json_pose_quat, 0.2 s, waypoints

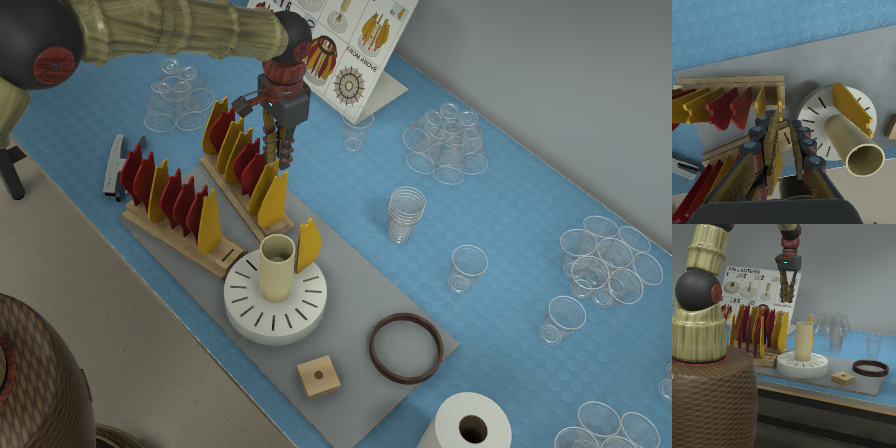R 658 181 1101, -1 -1 -100, 17 -99 1, 14. Base. Camera 293 -597 2096, 32 49 -81, 90 -44 9
{"arm": {"position": [0.658, 0.181, 1.101], "rotation": [0.005, 0.996, 0.084, -0.004], "gripper": 0.014}, "base": [0.000, 0.000, 0.000]}

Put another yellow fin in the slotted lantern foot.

{"arm": {"position": [0.658, 0.186, 1.091], "rotation": [0.002, 0.997, 0.077, -0.001], "gripper": 0.015}}
